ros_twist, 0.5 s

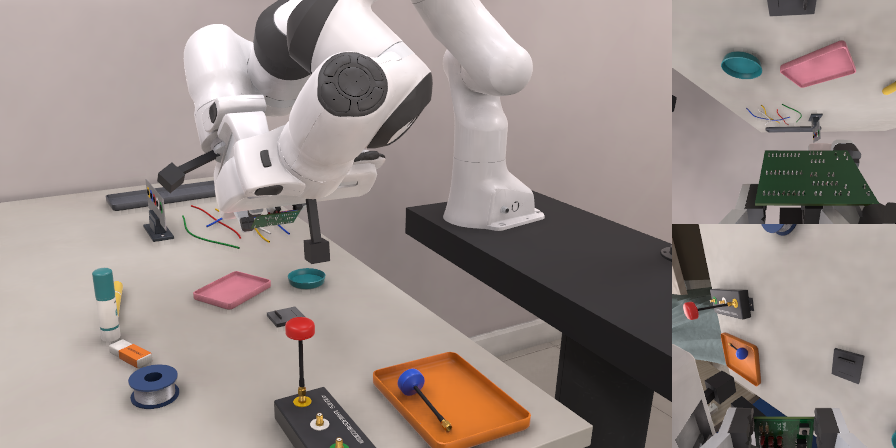R 668 -4 156, 0 64 -77, 0 -77 -64, 39. L 620 4 167, 0 -76 -64, 100 0 0, 22. Camera 886 810 425, -37 -87 -32, -92 39 -1

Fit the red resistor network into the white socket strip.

right_twist: {linear: {x: 0.000, y: 0.000, z: 0.000}, angular: {x: 0.00, y: 0.00, z: 0.00}}
right_gripper: {position: 0.029}
left_twist: {linear: {x: 0.000, y: 0.006, z: 0.008}, angular: {x: 0.00, y: 0.00, z: 0.00}}
left_gripper: {position: 0.037}
